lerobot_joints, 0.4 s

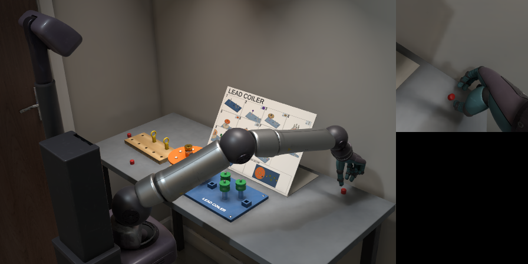R joints 38 61 31 44 -14 45 -22, 745 -278 855, 0 0 -100, 100 -2 0, 31, tips 15 24 125, 23 70 125, 6 70 125, -10 40 66, -22 39 59. Torso joints 543. Base. Camera -529 -981 1733, 59 68 -44, 74 -67 -5
{"j1.pos": 38.4, "j2.pos": 61.1, "j3.pos": 30.9, "j4.pos": 44.5, "j5.pos": -13.7, "j6.pos": 44.6, "j7.pos": -22.4, "grip.pos": 33, "thumb_x.pos": 14.7, "thumb_y.pos": 23.7, "thumb_z.pos": 124.6, "index_x.pos": 23.4, "index_y.pos": 69.7, "index_z.pos": 125.1, "middle_x.pos": 6.1, "middle_y.pos": 70.4, "middle_z.pos": 125.5, "ring_x.pos": -9.8, "ring_y.pos": 40.5, "ring_z.pos": 65.6, "little_x.pos": -21.7, "little_y.pos": 38.8, "little_z.pos": 59.5, "t1.pos": 543.2, "forward.pos": 0.0, "left.pos": 0.0, "turn_left.pos": 0.0}

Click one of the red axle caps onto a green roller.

{"j1.pos": 38.7, "j2.pos": 61.9, "j3.pos": 31.7, "j4.pos": 43.8, "j5.pos": -13.5, "j6.pos": 45.1, "j7.pos": -24.4, "grip.pos": 32, "thumb_x.pos": 14.9, "thumb_y.pos": 23.8, "thumb_z.pos": 124.8, "index_x.pos": 23.3, "index_y.pos": 69.8, "index_z.pos": 124.9, "middle_x.pos": 6.1, "middle_y.pos": 70.3, "middle_z.pos": 125.5, "ring_x.pos": -9.8, "ring_y.pos": 40.5, "ring_z.pos": 65.7, "little_x.pos": -21.6, "little_y.pos": 38.8, "little_z.pos": 59.5, "t1.pos": 543.2, "forward.pos": -0.1, "left.pos": 0.1, "turn_left.pos": 0.0}
